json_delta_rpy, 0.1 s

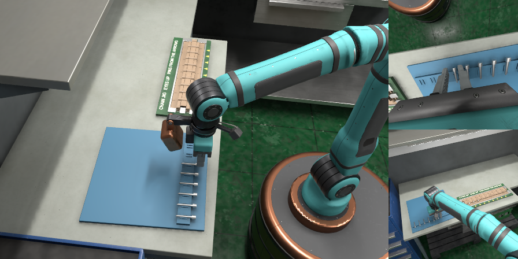R 587 141 49, 0 0 -100, 9 100 0, 23. Camera 684 813 896, -7 -68 -73, -100 6 5

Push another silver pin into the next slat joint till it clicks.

{"arm": {"position": {"x": 0.8, "y": 0.3, "z": -5.9}, "rotation": {"roll": -0.1, "pitch": 0.0, "yaw": -1.0}}}
